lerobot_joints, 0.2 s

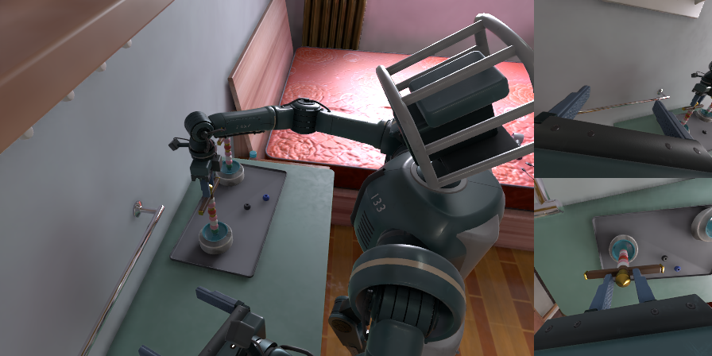R joints 86 11 -76 60 -100 100 34, 573 -65 1032, 0 1 -100, 23 -97 -1, 35. L joints -1 42 59 142 -105 77 -5, 367 394 1237, 98 -16 -14, -19 -97 -16, 110. Torso joints 432. Base. Camera 151 594 1769, 26 -69 -68, -94 -34 0
{"right_j1.pos": 86.3, "right_j2.pos": 11.3, "right_j3.pos": -75.7, "right_j4.pos": 59.7, "right_j5.pos": -99.6, "right_j6.pos": 99.5, "right_j7.pos": 33.8, "right_grip.pos": 31, "left_j1.pos": -1.3, "left_j2.pos": 41.6, "left_j3.pos": 59.3, "left_j4.pos": 142.0, "left_j5.pos": -104.6, "left_j6.pos": 77.4, "left_j7.pos": -5.0, "left_grip.pos": 100, "t1.pos": 432.2, "forward.pos": 0.0, "left.pos": 0.0, "turn_left.pos": 0.0}

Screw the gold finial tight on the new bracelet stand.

{"right_j1.pos": 86.2, "right_j2.pos": 11.5, "right_j3.pos": -75.8, "right_j4.pos": 60.3, "right_j5.pos": -99.5, "right_j6.pos": 99.5, "right_j7.pos": 34.1, "right_grip.pos": 54, "left_j1.pos": -1.3, "left_j2.pos": 41.6, "left_j3.pos": 59.3, "left_j4.pos": 142.0, "left_j5.pos": -104.5, "left_j6.pos": 77.4, "left_j7.pos": -5.0, "left_grip.pos": 100, "t1.pos": 432.1, "forward.pos": 0.0, "left.pos": 0.0, "turn_left.pos": 0.0}
